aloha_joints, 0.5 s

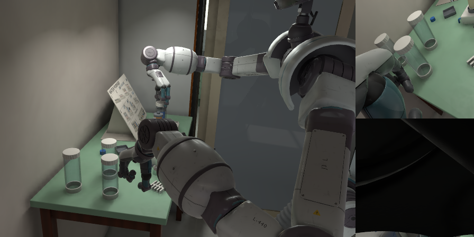R joints 80 58 -54 83 109 -110 -104, 633 -428 202, -1 -1 -100, -66 75 -1, 38, tips 21 18 153, 21 97 155, 9 55 93. L joints 36 60 -24 129 55 -67 15, 561 251 134, 0 0 -100, -85 53 0, 18, tips 24 -31 133, 25 -86 136, 9 -54 93. Torso joints 497. Base. Camera 315 1028 663, 15 -93 -34, -98 -18 6
[0.629, 1.054, -0.418, 2.250, 0.953, -1.168, 0.259, 0.15, 0.024, -0.031, 0.133, 0.025, -0.086, 0.136, 0.009, -0.054, 0.093, 1.392, 1.020, -0.937, 1.448, 1.896, -1.917, -1.821, 0.32, 0.021, 0.018, 0.153, 0.021, 0.097, 0.155, 0.009, 0.055, 0.093, 0.497, 0.000, 0.000, 0.000]

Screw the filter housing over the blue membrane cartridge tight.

[0.627, 1.054, -0.418, 2.250, 0.951, -1.168, 0.259, 0.15, 0.024, -0.031, 0.133, 0.025, -0.085, 0.135, 0.009, -0.054, 0.093, 1.336, 1.118, -0.914, 1.518, 1.957, -1.652, -1.492, 0.15, 0.024, 0.045, 0.148, 0.025, 0.071, 0.150, 0.009, 0.054, 0.089, 0.498, 0.000, 0.000, 0.000]
